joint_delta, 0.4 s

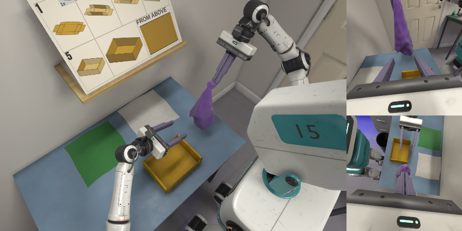R joints 111 49 -66 86 -57 108 -31, 432 -200 369, 3 47 -88, 100 -8 0, 1. L joints 66 43 -58 101 -59 61 -50, 450 -2 200, -8 -90 -43, -100 9 0, 71. Torso joints 291. Base. Camera 183 332 969, 36 -41 -84, -73 -69 2

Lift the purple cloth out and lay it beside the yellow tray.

R500500500500500500499499 B500500500
